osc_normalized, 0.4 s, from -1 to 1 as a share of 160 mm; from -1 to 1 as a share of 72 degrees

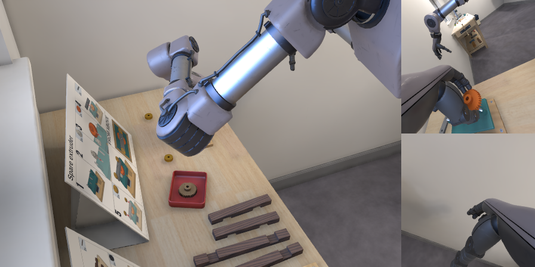R 636 -8 973, 0 0 -100, 100 0 0, 96, tips 15 -12 123, 26 105 124, 5 106 125, -16 106 122, -40 102 103. L 379 365 990, 0 -1 -100, -39 92 -1, 46, tips 15 -14 124, 23 -75 125, 5 -76 125, -12 -43 56, -28 -39 51. Base. Camera -570 559 1720, 75 -15 -65, -20 -98 0

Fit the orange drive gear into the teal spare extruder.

[0.000, 0.000, 0.000, 0.000, 0.000, 0.000, -1.00, 0.000, 0.000, 0.000, 0.000, 0.000, 0.000, 0.000, 0.000, 0.000, 0.000, 0.000, 0.000, 0.000, 0.000, 0.000, 0.301, 0.144, -0.123, 0.002, -0.006, -0.218, 0.34, 0.000, 0.000, 0.000, 0.000, 0.000, 0.000, 0.000, 0.000, 0.000, 0.000, 0.000, 0.000, 0.000, 0.000, 0.000, 0.000, 0.000, 0.000]
